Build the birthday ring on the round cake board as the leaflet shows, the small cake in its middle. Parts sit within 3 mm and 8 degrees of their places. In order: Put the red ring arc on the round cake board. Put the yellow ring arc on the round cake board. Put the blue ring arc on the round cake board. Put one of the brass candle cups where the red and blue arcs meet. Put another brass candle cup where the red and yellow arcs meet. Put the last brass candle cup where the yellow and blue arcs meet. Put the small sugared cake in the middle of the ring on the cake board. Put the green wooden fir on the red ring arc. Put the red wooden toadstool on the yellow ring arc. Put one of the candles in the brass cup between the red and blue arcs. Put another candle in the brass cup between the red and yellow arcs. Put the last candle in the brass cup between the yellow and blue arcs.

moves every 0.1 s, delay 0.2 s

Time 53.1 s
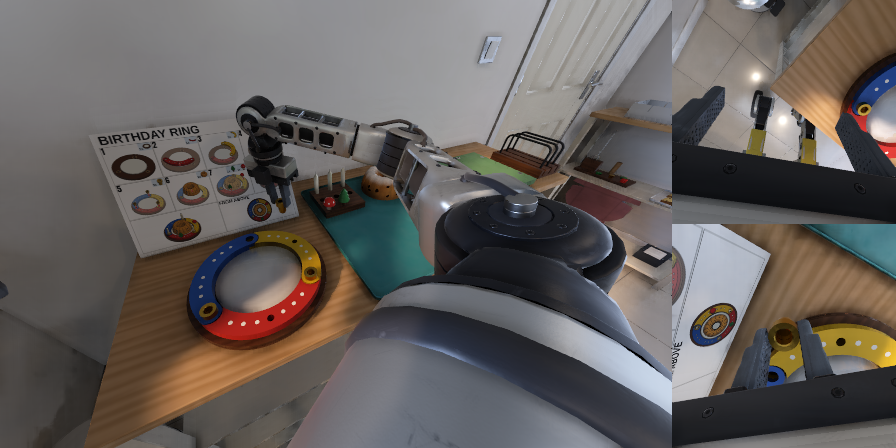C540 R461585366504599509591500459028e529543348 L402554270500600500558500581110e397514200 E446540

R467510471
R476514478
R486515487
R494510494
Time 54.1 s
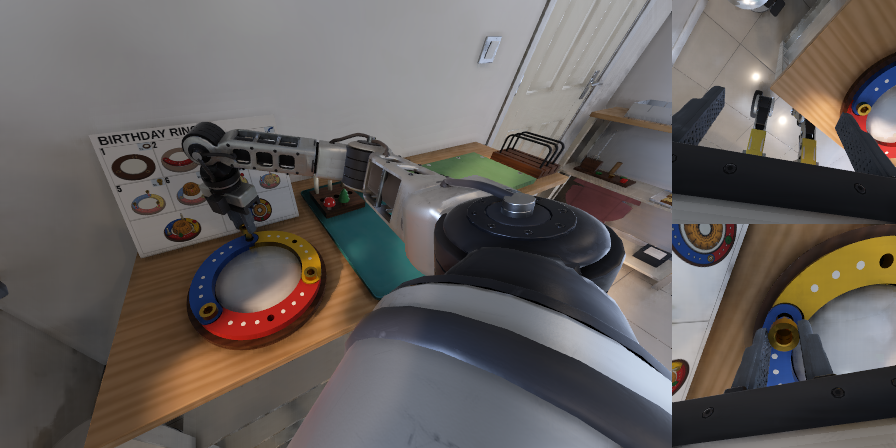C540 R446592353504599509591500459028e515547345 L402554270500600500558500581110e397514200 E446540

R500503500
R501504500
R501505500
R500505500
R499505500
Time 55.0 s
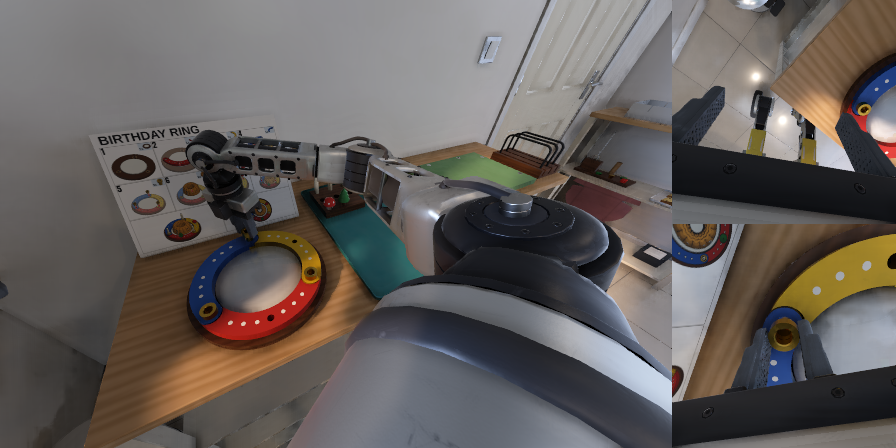C540 R446596353504600509591500459028e516548345 L402554270500600500558500581110e397514200 E446540

R500505500
R500504500
R500504500
R500505500
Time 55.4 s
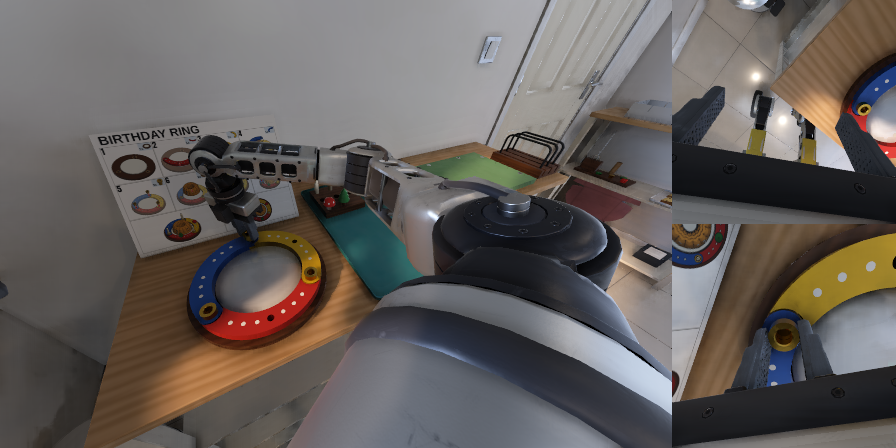C540 R446598353504599509591500459028e516549345 L402554270500600500558500581110e397514200 E446540

R500504500
R500502500
R500501500500500500515
R500501500500500500510
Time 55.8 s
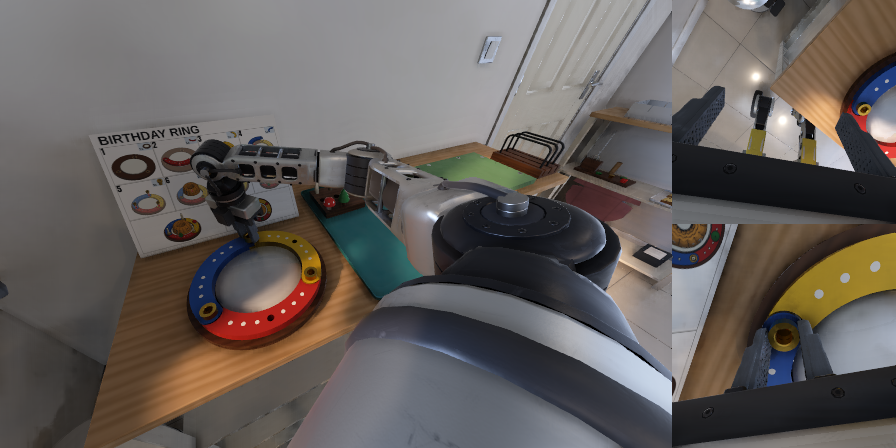C540 R446600353504599509591500459028e516550345 L402554270500600500558500581110e397514200 E446540

hold
hold
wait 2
R503489502500501500500
R509478505500503500500
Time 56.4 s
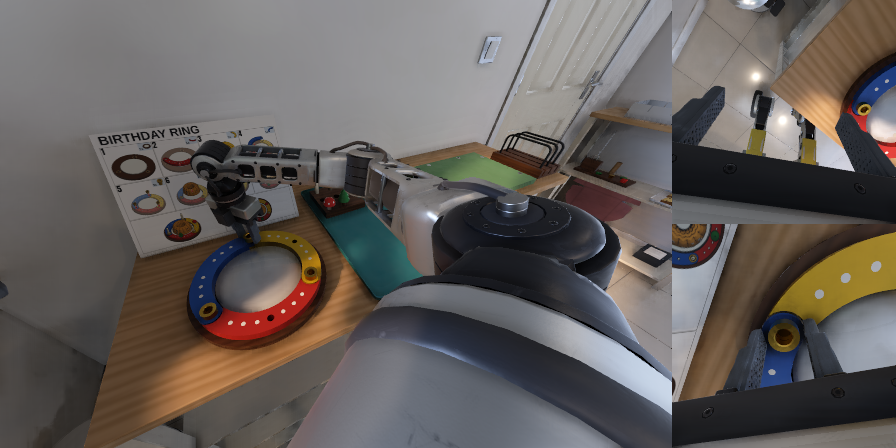C540 R446600353504599509591500459038e516550345 L402554270500600500558500581110e397514200 E446540

R522477514500506501500
R535483522499509501528
R544489527499511502500
R545492528500511502500
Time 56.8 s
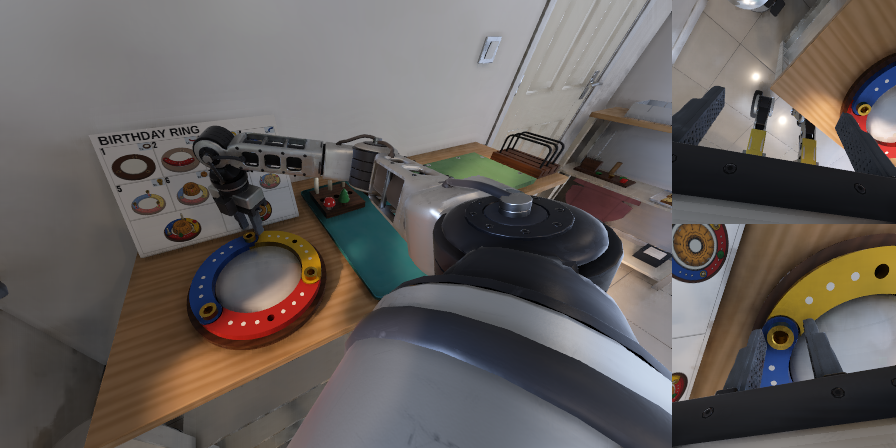C540 R453592357503600509588501453038e524546347 L402554270500600500558500581110e397514200 E446540

R545494528500512502500
R545495528500512502500
R546497529500512502500
R546497529500511502500
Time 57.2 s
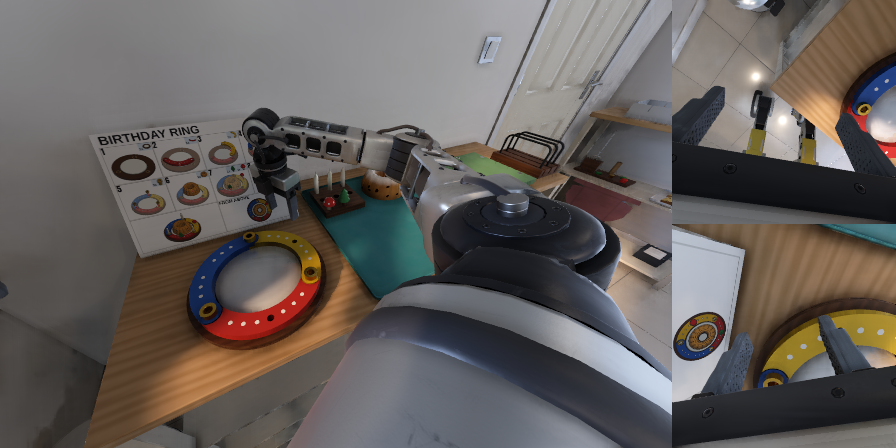C540 R475589371501600508578504437066e543543347 L402554270500600500558500581110e397514200 E446540

R546497529500512501500
R546496528500512501500
R545496528500512502500
R546497529501512502500
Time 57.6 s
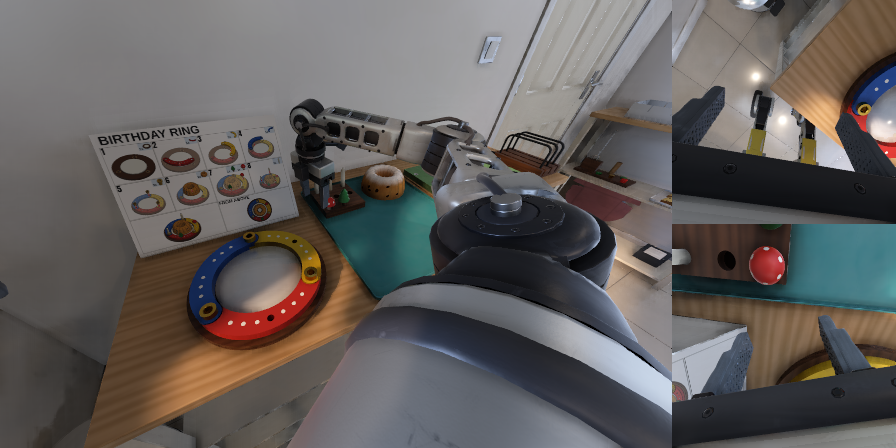C540 R494587383500600508565506424066e557539344 L402554270500600500558500581110e397514200 E446540

R545497529501512502500
R545497528501511502500
R545497528501511502500
R545496529501512502500
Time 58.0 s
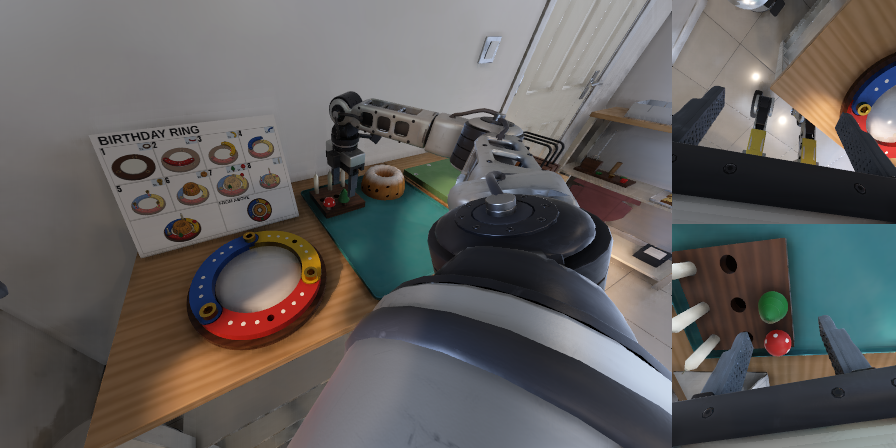C540 R511586394499600509552508415066e566535340 L402554270500600500558500581110e397514200 E446540

R544497528501512501500
R544499527501511501500
R542501526501511501500
R538502524501510501500
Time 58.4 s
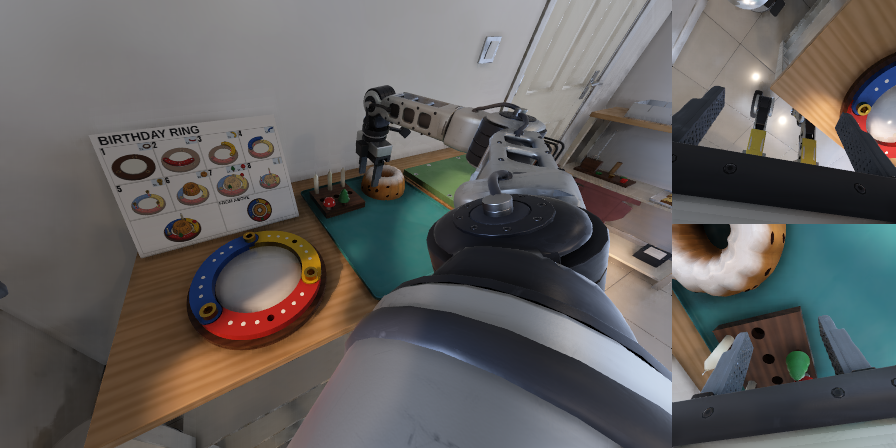C540 R531585406498599510537510408066e569534338 L402554270500600500558500581110e397514200 E446540

R529505519501508501500
R520507513501505500500
R510506506501502500500
R503502502501501500500
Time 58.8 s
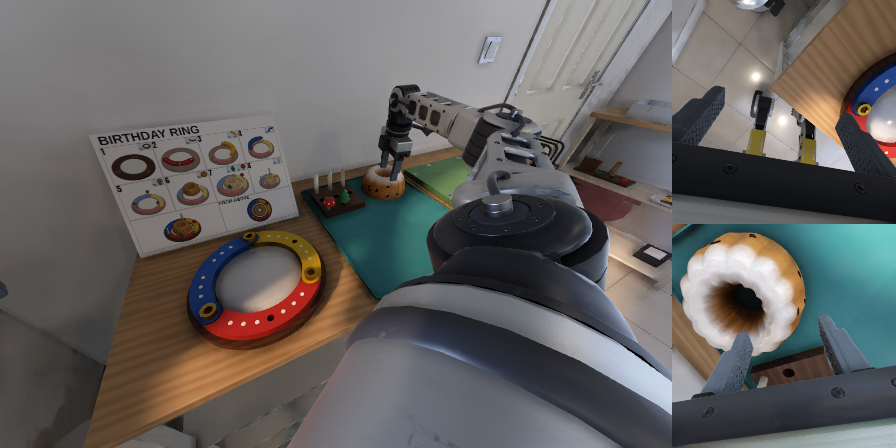C540 R546586415497599511524512404066e567535340 L402554270500600500558500581110e397514200 E446540

hold
hold
R500512500
R500523500
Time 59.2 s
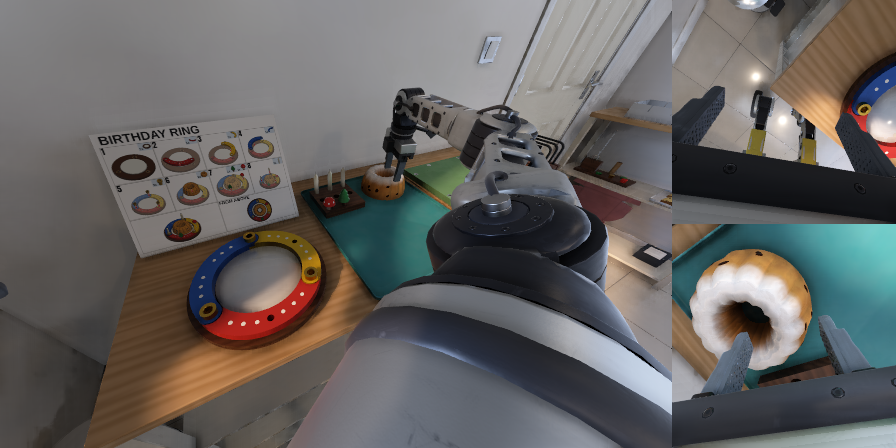C540 R547587416497599512523513403066e567535340 L402554270500600500558500581110e397514200 E446540

R499530500
R499530500
R500525500
R501517500
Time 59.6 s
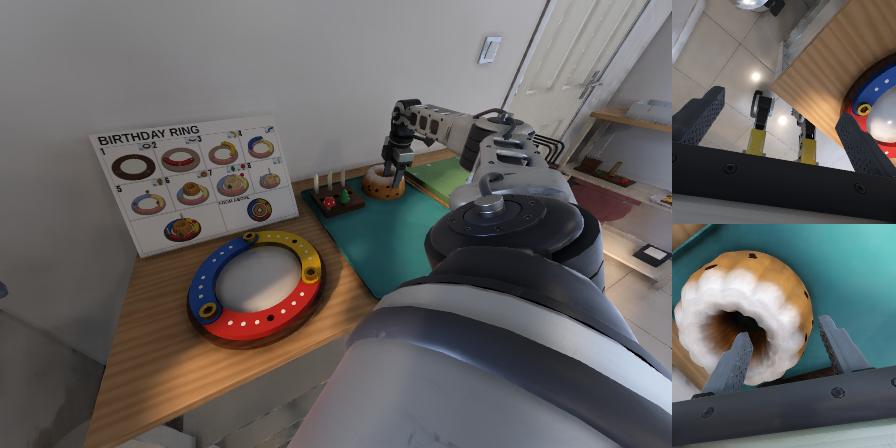C540 R547597416497599512523512403066e566537340 L402554270500600500558500581110e397514200 E446540

R500509500
hold
hold
R500499500500500500473
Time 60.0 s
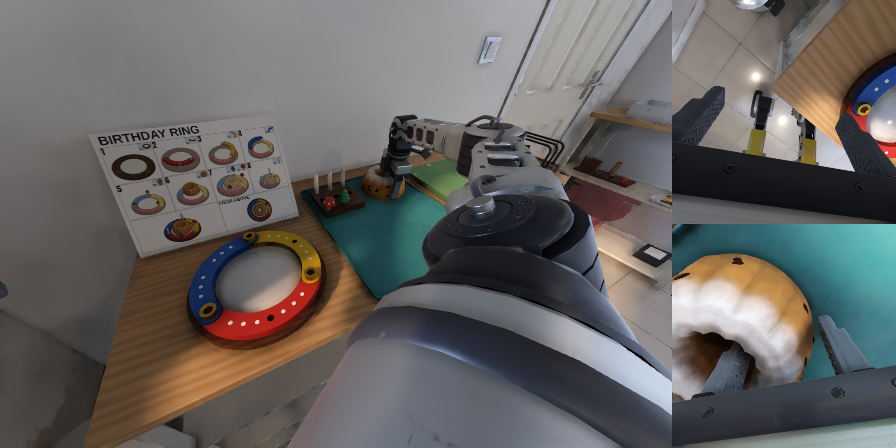C540 R547604416497599512523513403066e565538340 L402554270500600500558500581110e397514200 E446540

hold
hold
hold
hold
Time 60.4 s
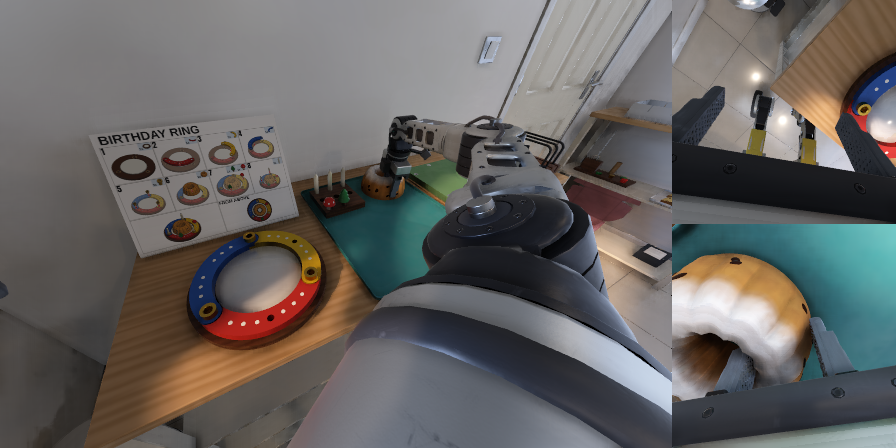C540 R547603416497599512523512403050e565538340 L402554270500600500558500581110e397514200 E446540

hold
R500489500
R499477500
R497464497
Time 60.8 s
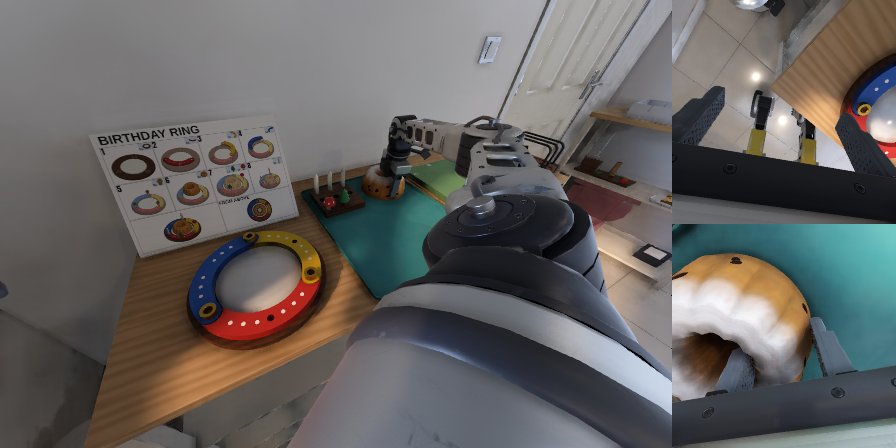C540 R547601416497599511523512403050e565538340 L402554270500600500558500581110e397514200 E446540

R492457491
R483461480
R474471469
R468482462
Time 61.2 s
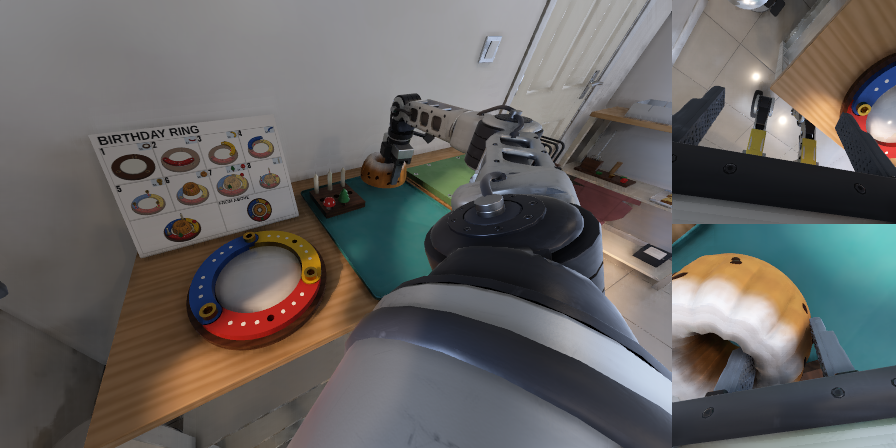C540 R543587412497599512523512403050e570533337 L402554270500600500558500581110e397514200 E446540

R466488460
R465494459e512496493
R465496458
R464497458
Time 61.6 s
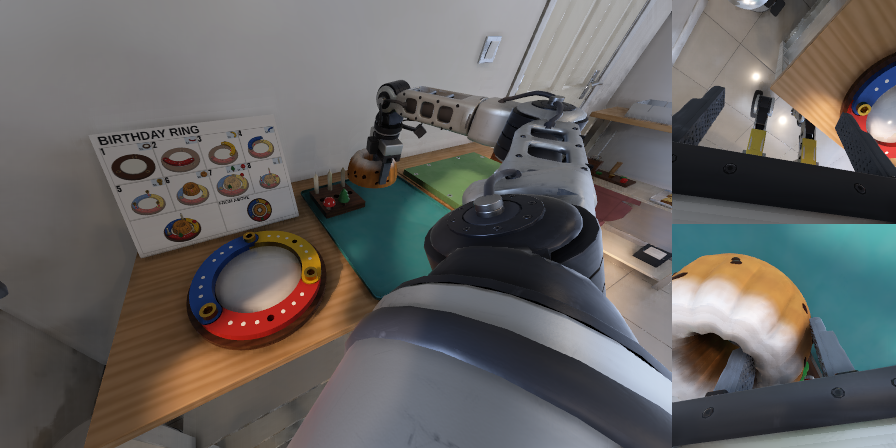C540 R529581395498599512523512403050e577529333 L402554270500600500558500581110e397514200 E446540

R464498458
R464499459
R464499459
R464498458
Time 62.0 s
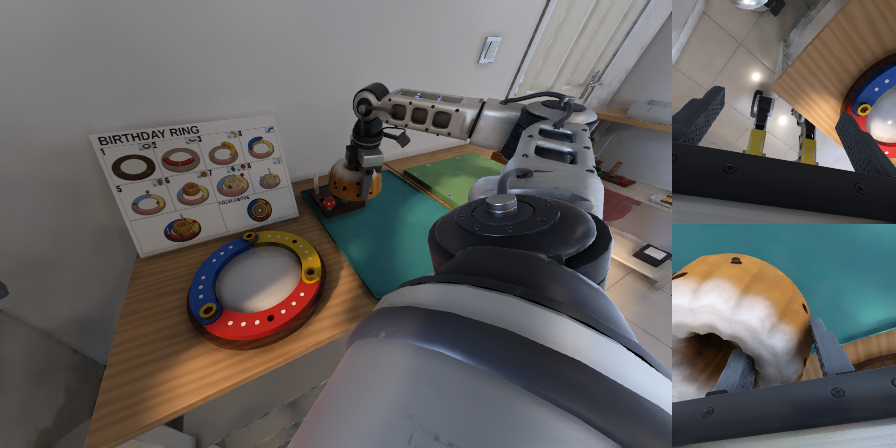C540 R514581377498599512523512403050e577529333 L402554270500600500558500581110e397514200 E446540

R465498458
R465498459
R464498459
R464498459
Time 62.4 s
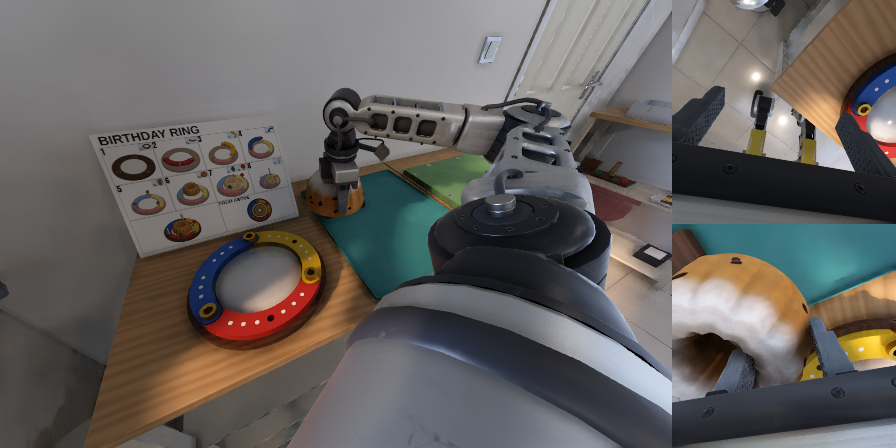C540 R498580357498599512522512403050e571532337 L402554270500600500558500581110e397514200 E446540

R465498459
R466498459e461513515
R466499459e456512513
R466500460e453512511
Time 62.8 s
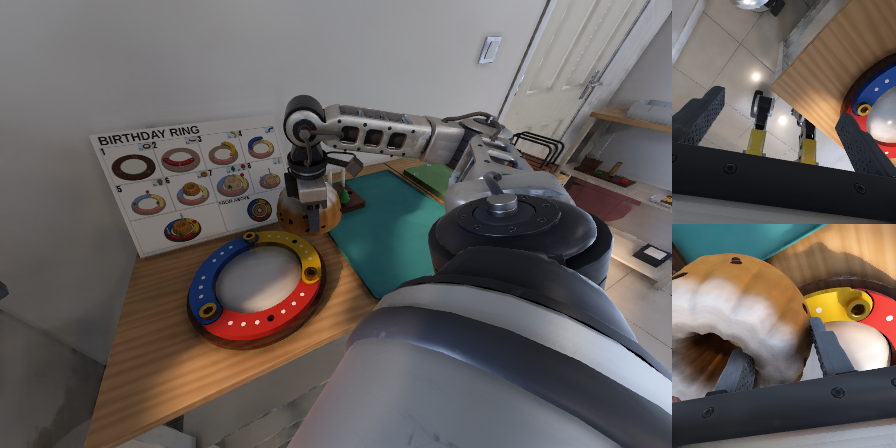C540 R483580339498599512522512403050e556538344 L402554270500600500558500581110e397514200 E446540

R467502461
R468505462e452507505
R470510464e456505502
R474517470e462509498
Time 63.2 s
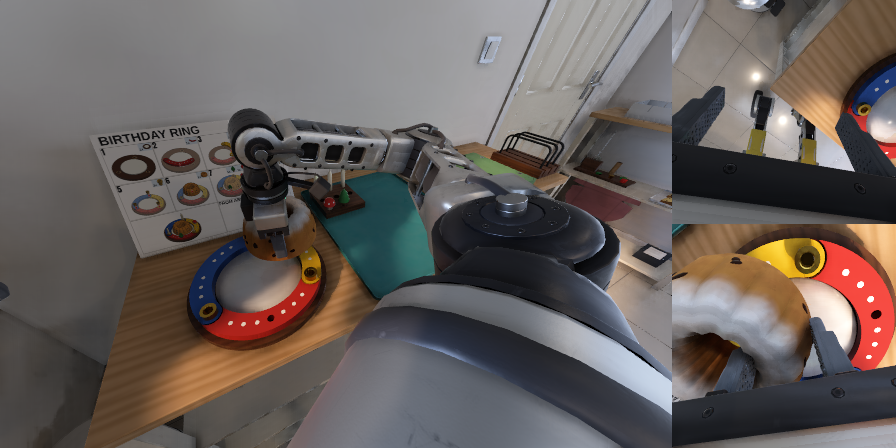C540 R469582323498599512523512403050e536543347 L402554270500600500558500581110e397514200 E446540

R480522476e471512496
R489522486e485510497
R496518495
R499510499
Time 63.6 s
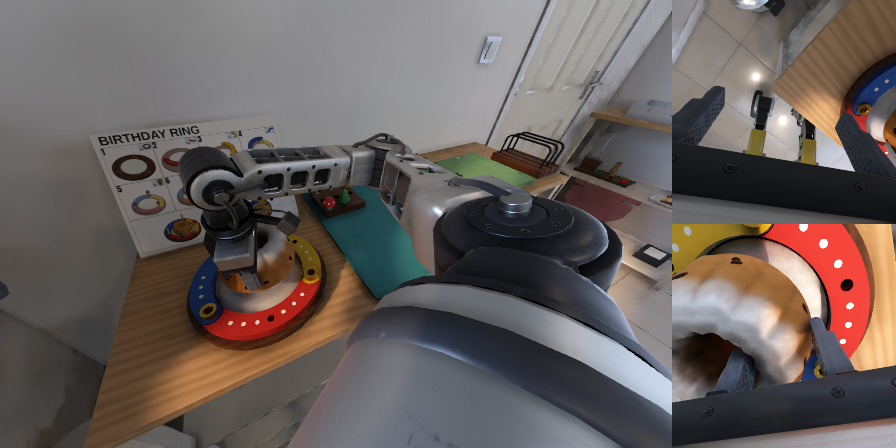C540 R462590314498599512523512403050e523547346 L402554270500600500558500581110e397514200 E446540

R500502500
hold
hold
hold
R500503500
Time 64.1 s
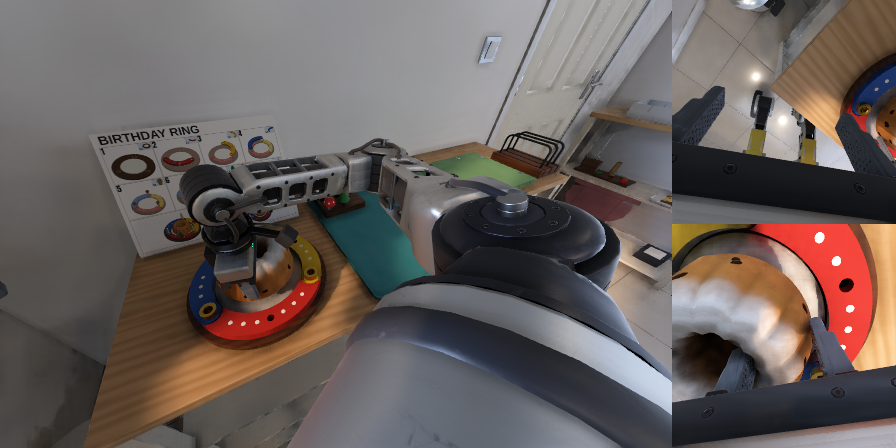C540 R461593314497599512523512403050e523548346 L402554270500600500558500581110e397514200 E446540

R501507500
R501509500501500500500
R500508500
R500507500
R500505500
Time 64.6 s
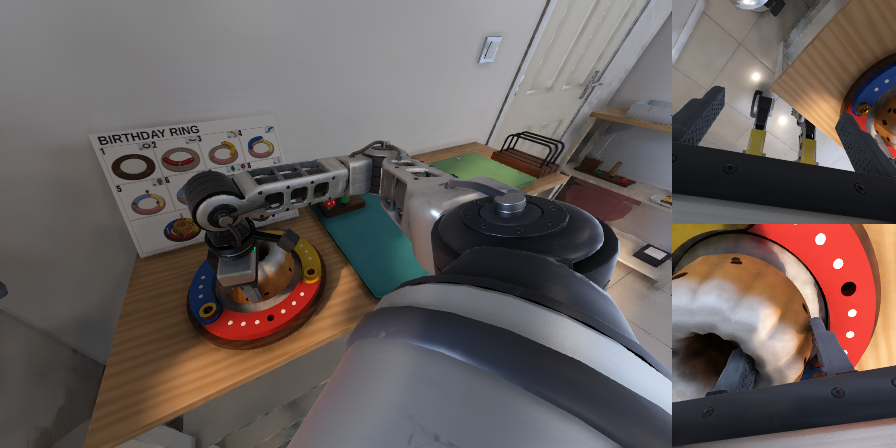C540 R462596314497599512523512403050e524550346 L402554270500600500558500581110e397514200 E446540

hold
R500501500501500500516
hold
hold
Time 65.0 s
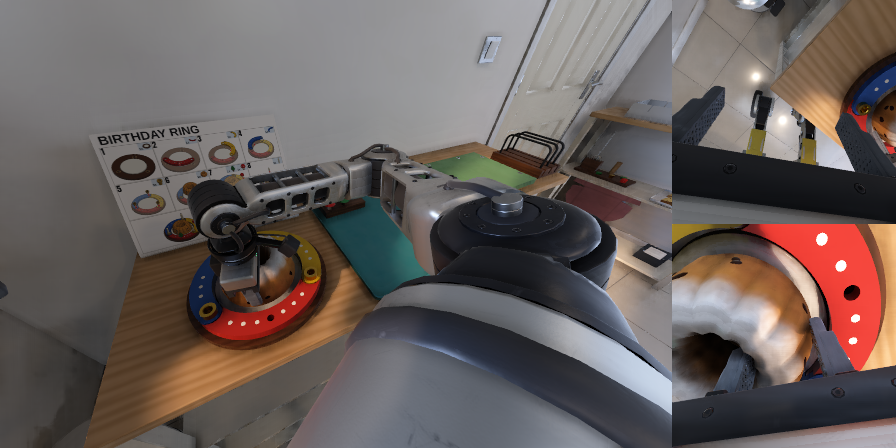C540 R461598314497599512523512403064e524551346 L402554270500600500558500581110e397514200 E446540

hold
hold
hold
R500488500
R500475501
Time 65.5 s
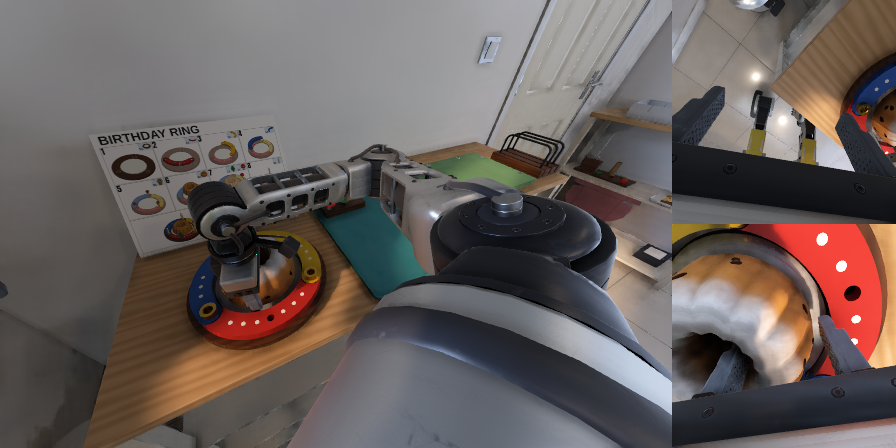C540 R462599314497599513523513403066e524551346 L402554270500600500558500581110e397514200 E446540

R503465506499500500500
R508463514e511476505
R516472527499500500500e527474505
R522485538498500499479e540482503
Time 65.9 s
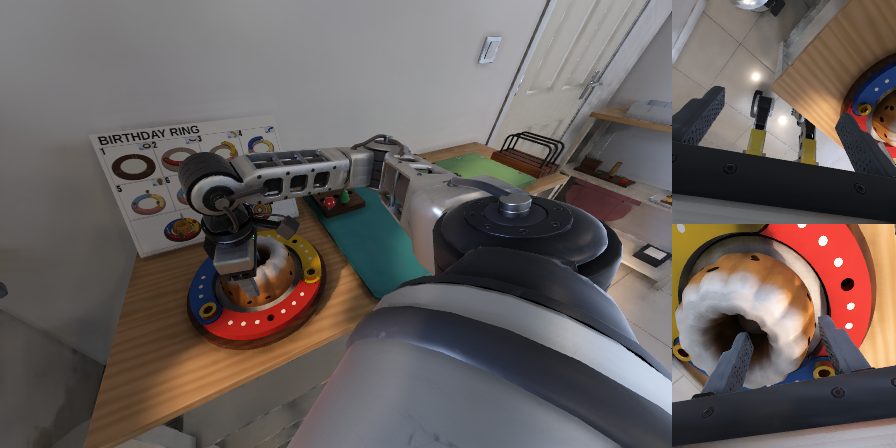C540 R463585317497599512523512403066e525544347 L402554270500600500558500581110e397514200 E446540

R525494544498500499500
R525497545498500500500
R525499545498500500500
R526500545498500499500
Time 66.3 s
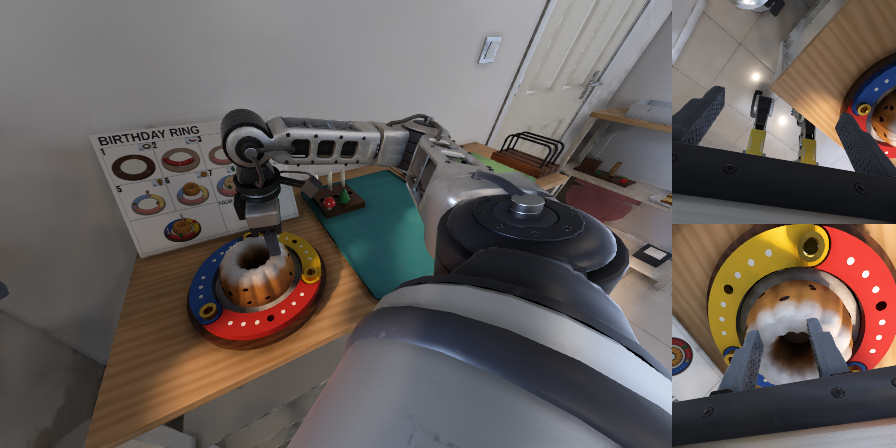C540 R473581335498600509523509403045e543538347 L402554270500600500558500581110e397514200 E446540

R526501546
R525501545499500499500
R525501545498500499500
R525501545
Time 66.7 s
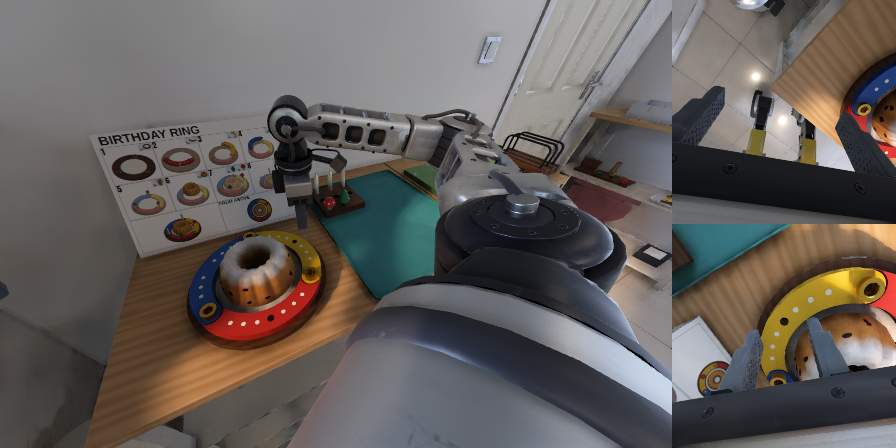C540 R484582354499600506523506403045e556536344 L402554270500600500558500581110e397514200 E446540

R525501545499500500500
R525501544499500500500
R525502543498500499500
R524503542
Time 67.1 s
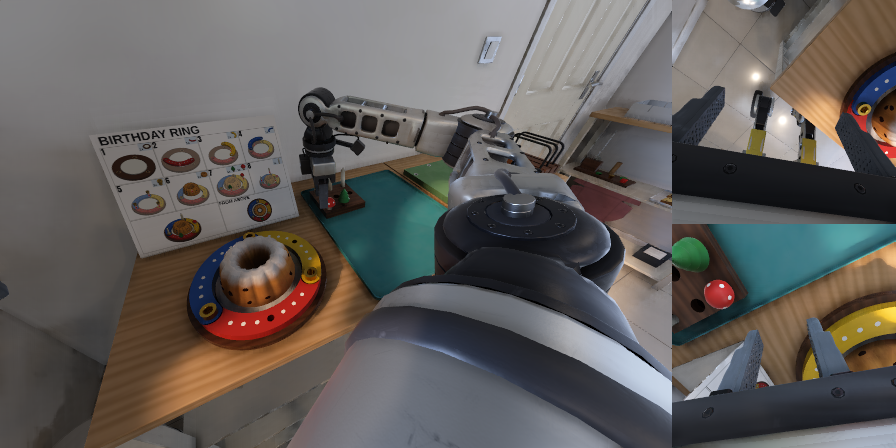C540 R495582374499600503523503403045e561535342 L402554270500600500558500581110e397514200 E446540

R522505540499500500500
R521506537499500500500
R516508528
R510509519500500499500
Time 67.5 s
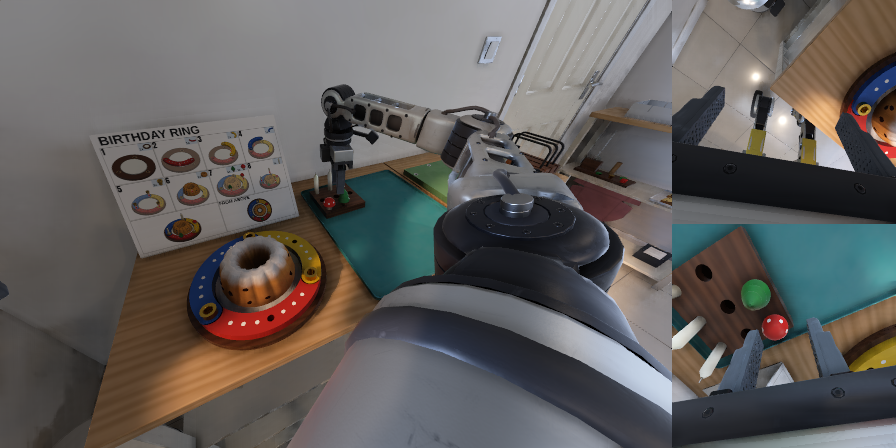C540 R505584391499600500523500403045e559536343 L402554270500600500558500581110e397514200 E446540

R504506509
hold
R500500500
hold
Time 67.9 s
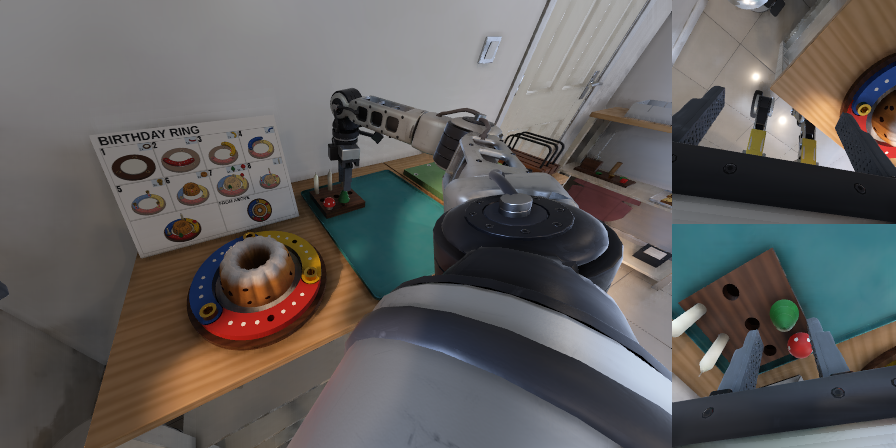C540 R508586396500600500523500403045e557537344 L402554270500600500558500581110e397514200 E446540

R500502500
R499511500
R498521500
R498528500
R499530499
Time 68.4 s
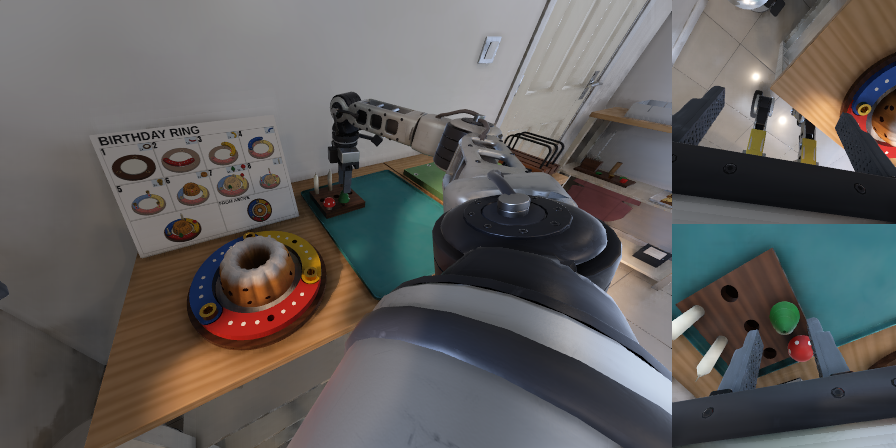C540 R507591396500600500523500403045e557538344 L402554270500600500558500581110e397514200 E446540

R500524500
R501516500
R500508500
hold
